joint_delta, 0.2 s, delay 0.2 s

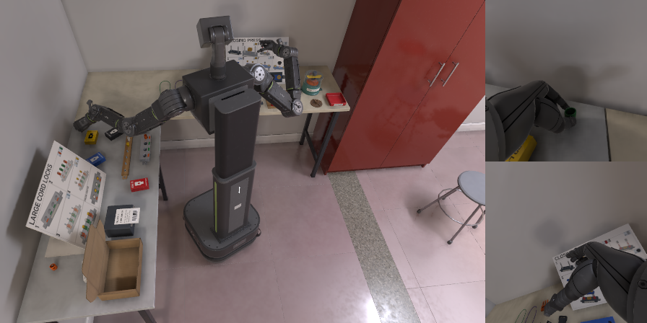R joints -29 34 72 128 91 -64 54, 347 -460 366, 66 68 -32, 72 -70 1, 81, tips 13 -10 103, 18 89 104, 3 90 105, -11 90 102, -24 88 86. L joints 34 26 0 45 -21 -50 113, 614 562 25, 59 10 -80, 17 -99 0, 3, tips 13 -27 104, 13 -50 105, 6 -37 58, -8 -34 52, -18 -33 47. Torso joints 795. Base. Camera -923 597 1309, 50 -40 -77, -56 -82 6

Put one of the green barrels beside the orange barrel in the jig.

L478519526649551385422497t501495499i501505499m500500500r500499499l500499499 B500500500
